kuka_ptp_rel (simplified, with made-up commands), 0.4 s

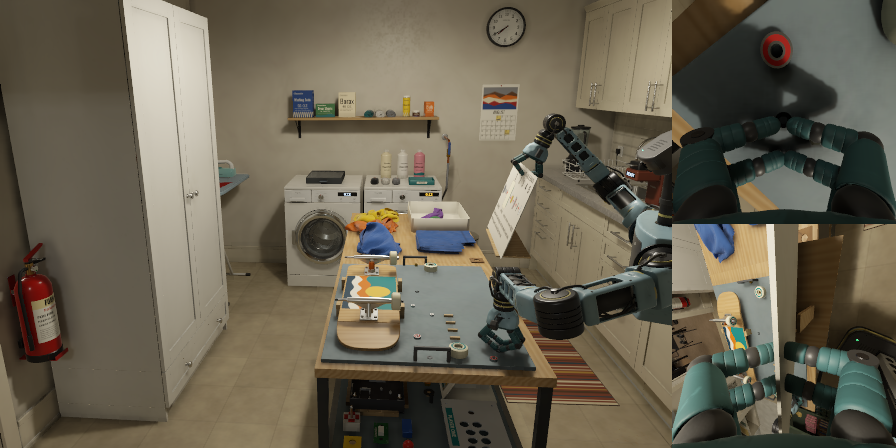R joints 118 67 -70 79 -85 111 -1, 483 -418 410, 42 13 -90, -86 -27 -44, 0, tips 19 -7 107, 19 5 107, -19 6 107, -19 -7 108. L joints 76 47 -90 112 77 -84 -122, 424 151 5, 0 0 -100, 99 -14 0, 5, tips 19 10 109, 19 -11 109, -19 -6 107, -19 7 107. Torso joints 687. Base. Camera 237 1502 738, 45 -85 -26, -88 -47 -1

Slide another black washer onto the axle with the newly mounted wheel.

L: PTP_REL {A1 1.13, A2 0.31, A3 1.06, A4 0.60, A5 1.43, A6 -1.48, A7 -0.01}
L: GRIP(0.0)
